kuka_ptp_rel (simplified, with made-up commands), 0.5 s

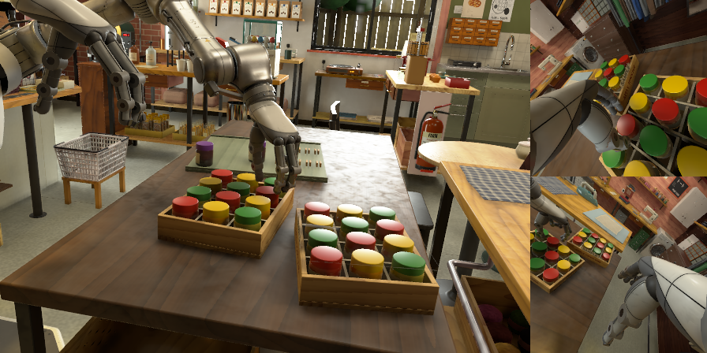R joints 75 73 -35 97 -104 94 -142, 617 -293 253, 0 0 -100, 100 0 0, 104, tips 9 -10 133, 25 112 135, 6 113 135, -11 113 131. L joints 116 30 -122 73 127 -26 12, 799 3 85, 0 0 -100, -78 63 0, 52, tips 13 -17 134, 25 -85 136, 7 -85 136, -11 -44 71. Torso joints 579. Base. Camera 938 -800 365, -17 93 -32, 98 20 6

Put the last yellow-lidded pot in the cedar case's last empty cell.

R: PTP_REL {A1 0.08, A2 -0.05, A3 -0.02, A4 -0.08, A5 -0.01, A6 0.06, A7 -0.03}
L: PTP_REL {A1 10.69, A2 5.20, A3 -5.35, A4 7.32, A5 1.58, A6 -2.11, A7 9.04}
L: GRIP(51.7)
